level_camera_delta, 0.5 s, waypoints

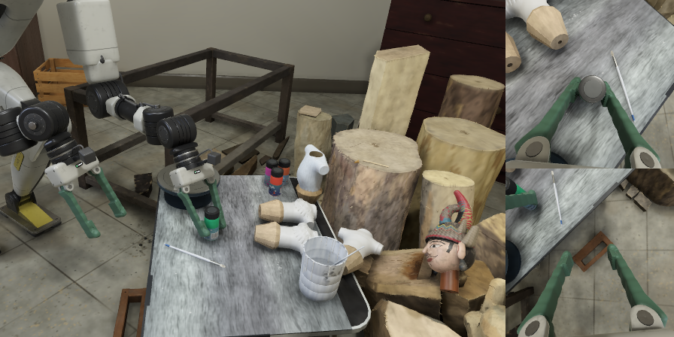R -287 566 728, 46 87 -16, -44 7 -90, 66. L -52 611 788, 40 81 -43, -73 0 -69, 34. Camera 646, 4 49 87, 100 -8 0

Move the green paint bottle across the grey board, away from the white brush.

R500500500 L500504502500500500526
